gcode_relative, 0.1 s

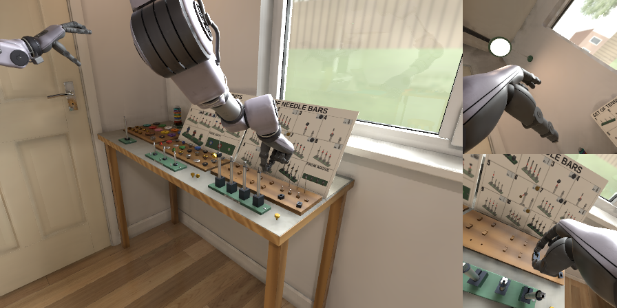R 284 -446 113, 7 19 -98, 89 -46 -2, 4, tips 14 33 124, 22 61 125, 5 45 63, -12 42 56, -28 39 51. L 289 257 449, 92 -15 -37, -34 20 -92, 96, tips 15 12 123, 26 -105 124, 5 -106 125, -16 -106 122, -40 -102 103. Base. Camera -446 -621 434, 87 35 -35, 38 -92 1

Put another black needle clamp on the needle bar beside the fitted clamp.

T1 G91 G1 X-3.9 Y18.7 Z16.4 A0.0 B0.1 C-1.2 S0.0
T1 M100 (thumb) 0.0 -1.1 0.0
T1 M100 (index) 0.0 1.5 0.4
